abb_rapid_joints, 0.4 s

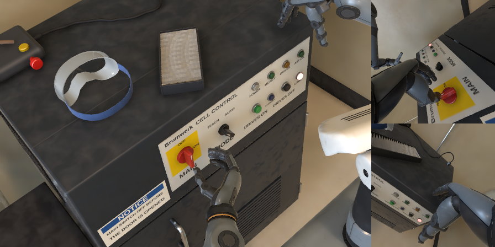R joints 11 84 22 127 82 -91 37, 486 -362 1011, 0 0 -100, 100 0 0, 96, tips 17 -13 122, 29 106 124, 6 107 125, -18 107 121. L joints 47 62 -90 133 -56 -51 27, 455 -10 842, 100 -5 -6, 4 100 -5, 31, tips 17 -23 123, 26 -70 124, 6 -71 125, -15 -71 121. Torso joints 478. Camera -74 325 1736, 56 -32 -76, -63 -77 -14
T_ROB_R: MoveAbsJ [11.0,83.6,22.4,126.6,81.6,-91.0,36.7], vmax, fine, tool0;
T_ROB_R: g_MoveTo 96.0;
T_ROB_R: Set_thumb [16.8,-12.7,121.9];
T_ROB_R: Set_index [29.1,105.9,123.5];
T_ROB_R: Set_middle [5.6,107.0,124.6];
T_ROB_R: Set_ring [-18.0,106.8,121.1];
T_ROB_L: MoveAbsJ [47.3,61.8,-89.7,133.0,-56.1,-51.0,27.2], vmax, fine, tool0;
T_ROB_L: g_MoveTo 30.8;
T_ROB_L: Set_thumb [17.1,-23.3,123.5];
T_ROB_L: Set_index [25.6,-70.2,124.4];
T_ROB_L: Set_middle [5.6,-71.0,125.0];
T_ROB_L: Set_ring [-14.7,-71.1,121.1];
Set_torso [477.7];

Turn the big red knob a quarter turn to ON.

T_ROB_L: MoveAbsJ [46.3,61.1,-91.0,131.5,-57.8,-54.1,23.5], vmax, fine, tool0;
T_ROB_L: g_MoveTo 30.7;
T_ROB_L: Set_thumb [17.1,-23.1,123.5];
T_ROB_L: Set_index [25.6,-70.4,124.5];
T_ROB_L: Set_middle [5.6,-70.7,125.3];
T_ROB_L: Set_ring [-15.1,-71.0,121.1];
